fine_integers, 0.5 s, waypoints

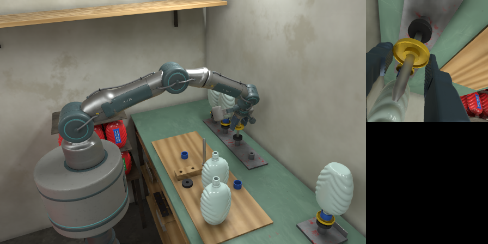R 765 72 130, -4 45 -89, -99 -13 -2, 57. Base. Camera 103 -1009 867, 29 82 -49, 93 -36 -5
76471,7185,12964,-20888,18321,4816,5654,0,0,0

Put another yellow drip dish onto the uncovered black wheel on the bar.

76563,7108,8699,-20850,18352,4771,4695,22,37,-1
